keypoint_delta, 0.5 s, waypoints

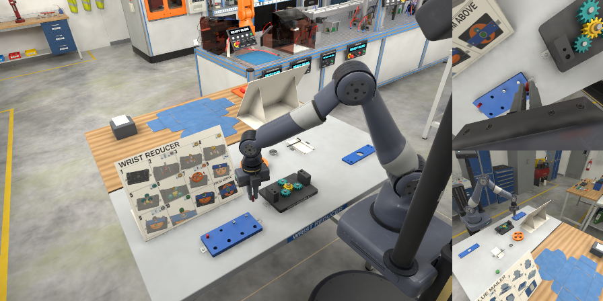R 37 733 787, 0 100 0, 96 0 26, 9. Base. Camera 834, -4 56 83, 100 8 0

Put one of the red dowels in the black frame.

R576488550512500502496500498 B500500500
